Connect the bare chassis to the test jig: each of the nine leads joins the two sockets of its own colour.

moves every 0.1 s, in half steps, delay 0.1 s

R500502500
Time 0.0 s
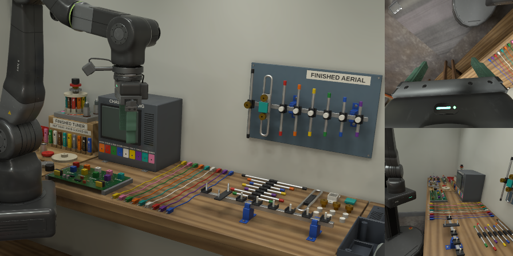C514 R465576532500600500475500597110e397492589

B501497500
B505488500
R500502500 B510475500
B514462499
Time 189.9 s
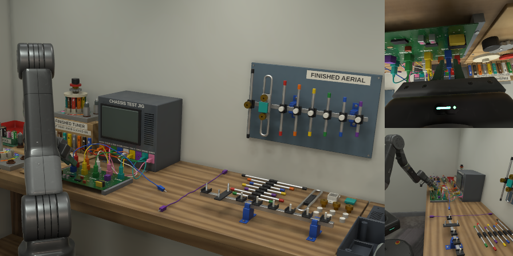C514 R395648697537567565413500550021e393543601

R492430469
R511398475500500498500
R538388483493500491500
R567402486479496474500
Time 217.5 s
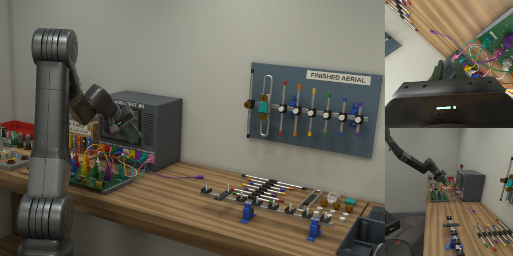C514 R458619683552570548424564489027e414532578

R580510527436448455500
R580510527435448459500
R578510527433448464500
R578510527434446468500
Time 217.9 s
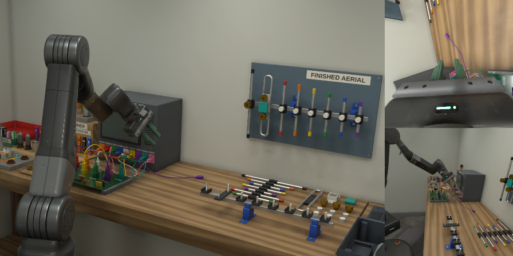C514 R477621690560572534466562429027e420538595

R580514529432444472500
R582520529432444474500
R580546529439448479500
R578574527448456484500
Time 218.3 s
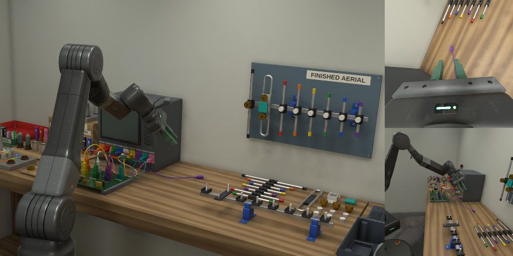C514 R495625697563574522510521403027e427547608

R561596523467472490500
R538604514489488495500
R517588506
R506560501
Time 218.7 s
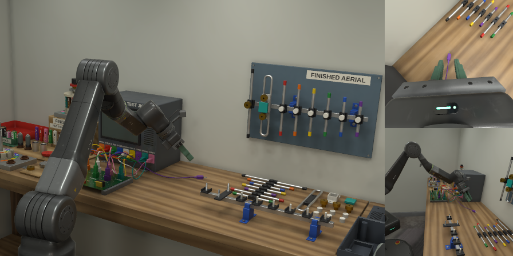C514 R505642701564575518527500404027e434555618

R500530500
hold
hold
hold
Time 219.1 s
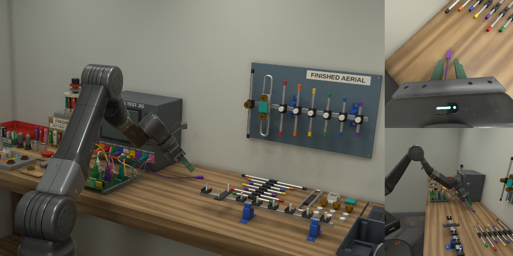C514 R506651701564574519527501404027e436559621

hold
R523516505498498500500
R546530511
R546538511500498500500
R529530505
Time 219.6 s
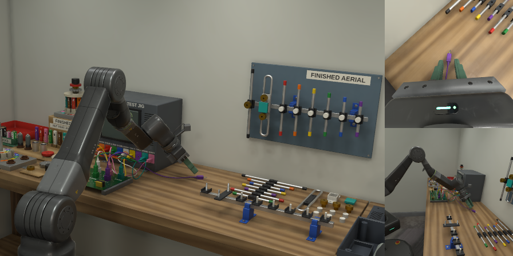C514 R513655703564575519528500404027e440563624

R514520502
R508512501
hold
R500502498500500500473
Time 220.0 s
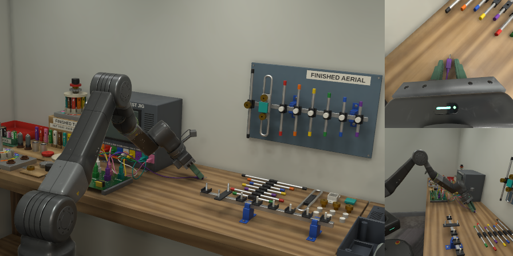C514 R516659704564575519529500404027e442566626

hold
hold
hold
hold
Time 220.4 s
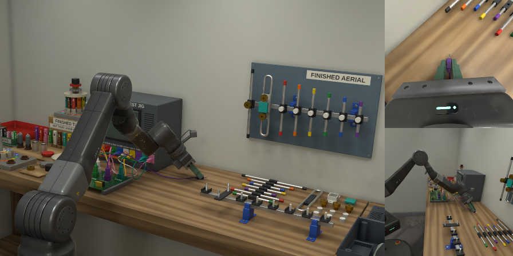C514 R515659704564575519529500404012e442566626

hold
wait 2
R490470497500496500500
R473442493498488500500
R438430483496476502500
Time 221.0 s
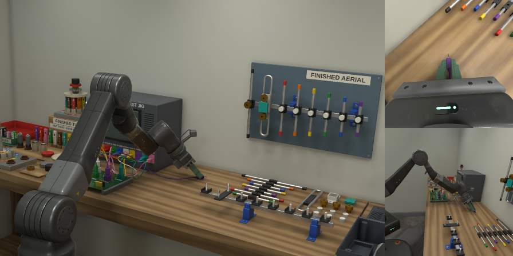C514 R515657704564575520530500405012e441564625

R402434475497466504500
R384432474497460504500
R382434474498458502500
R382438476502456502500
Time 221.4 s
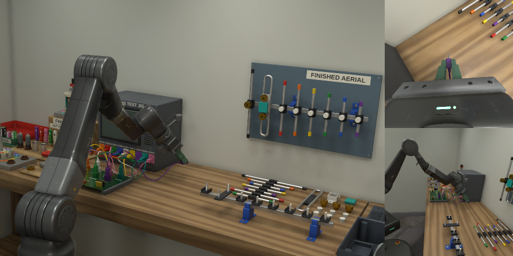C514 R493640699555576534554498416012e428546606

R379442484504456500500
R379460512504456500500
R380476540502458500500
R394476559502466500500
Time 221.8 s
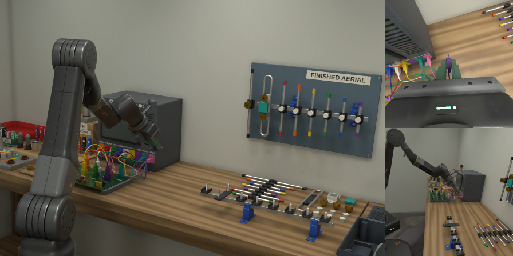C514 R468629699542575551578499438012e418538595

R413466563502476500500
R431476548
R447500532500496500500
R469554528
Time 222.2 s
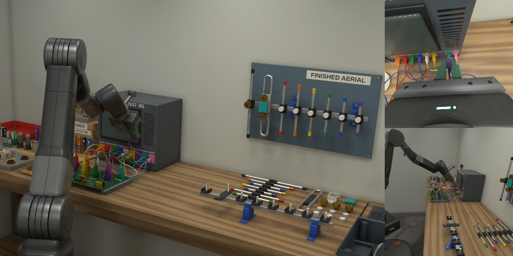C514 R451623710534575557586499449012e414539597

R489600529
R503606528
R509584521502498502500
R508556517
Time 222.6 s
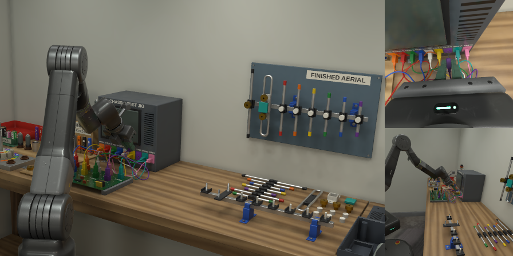C514 R448639716534575557586499450012e414545608

R507534511
R505516505
hold
hold
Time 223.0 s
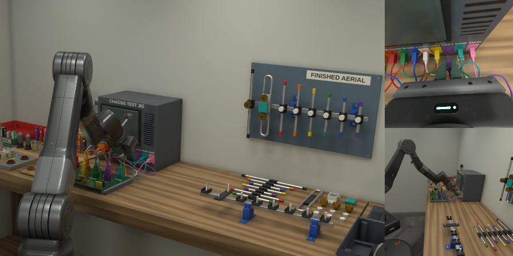C514 R449648719533574558587500451012e416550614

hold
R502500498
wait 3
R502500500
R504502503498502502500
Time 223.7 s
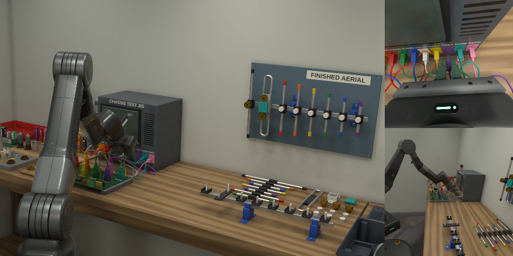C514 R449648719533574558587500451012e416550614

R505502507
R505502509498502502500
R505502507
R507502507
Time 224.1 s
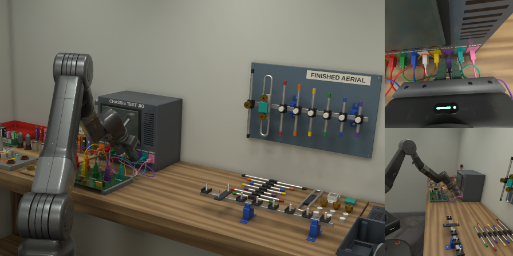C514 R450648721533576557586501449012e416550615

R507500509
R507500509
R507502509
R507502509
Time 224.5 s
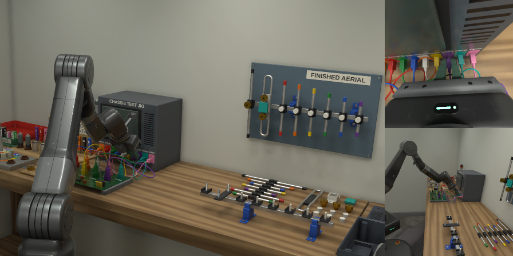C514 R451648723532576557586501449012e416552617

R507502511
R510500513502500498500
R510500515
R510500515504500498500
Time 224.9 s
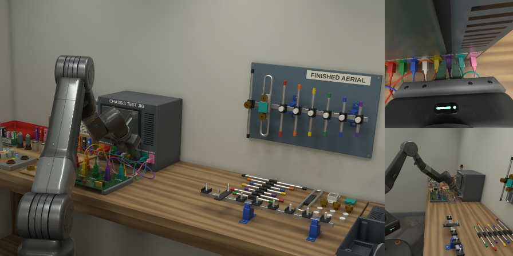C514 R452648724533576556586500449012e416553618

R512500519506500497500
R502502500500500500500
hold
hold
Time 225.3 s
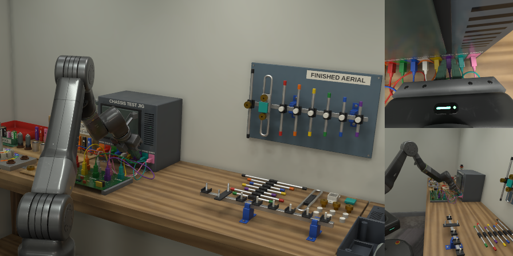C514 R452648724532576556586500449012e416553618

hold
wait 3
R502502500502500500500
R502502498
hold
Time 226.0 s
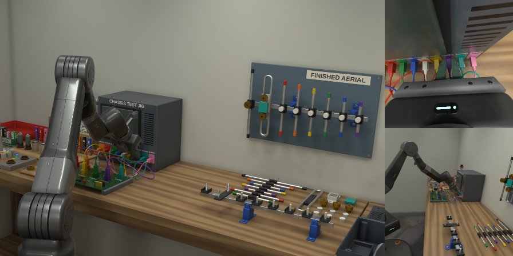C514 R452648724532576557586501450012e416552618

hold
R500500496500502500510
R500500496500502500509
hold
hold
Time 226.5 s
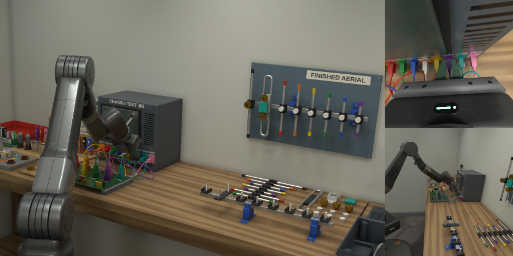C514 R452648724533576557586501449012e416552618

hold
R500502500
R495488491
R487466475
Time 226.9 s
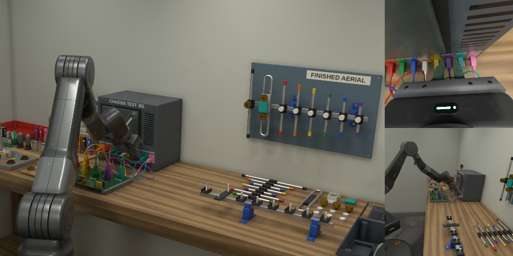C514 R452648724533576556586501449021e416552618

R479438462
R476416454500500498500
R471404445498500498519
R464408436
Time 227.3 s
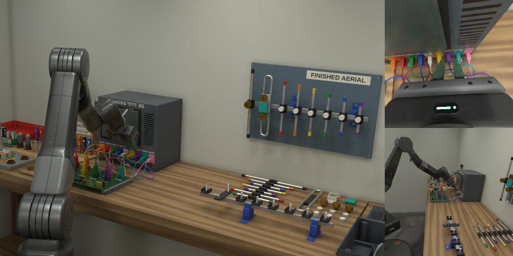C514 R448633716533575557586500449021e413542603

R462414432
R461416430498502500500
R461418428
R459420426500500500500
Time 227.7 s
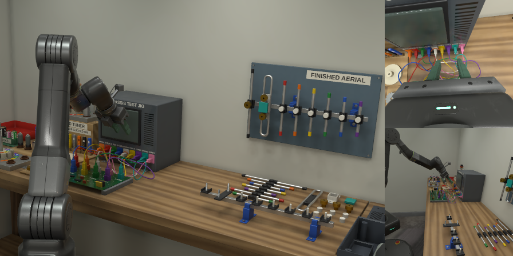C514 R439614701534576555586499448040e410533583

R462436432502498500500
R469462445
R480486466500500502500
R492498485
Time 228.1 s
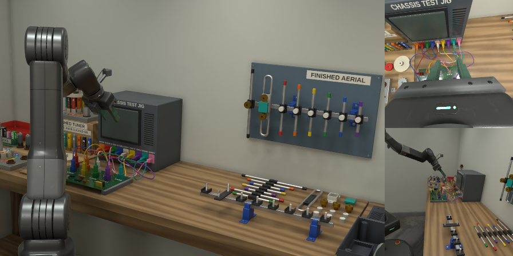C514 R432602689533575557586500449040e409530570

hold
hold
hold
hold
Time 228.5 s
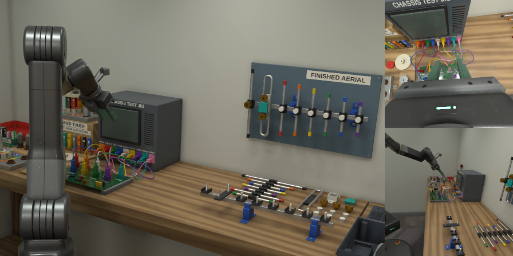C514 R431602687533576556586500449040e409529568

hold
hold
hold
hold
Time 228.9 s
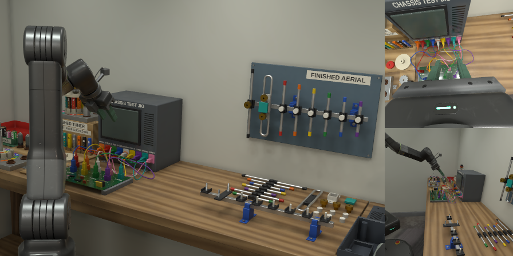C514 R431602687533576556586500449040e410529568

hold
hold
hold
hold
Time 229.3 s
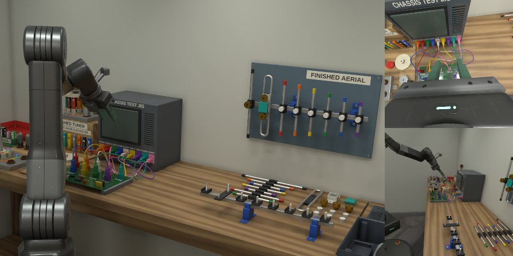C514 R431602687533576556586500449040e409529568

done
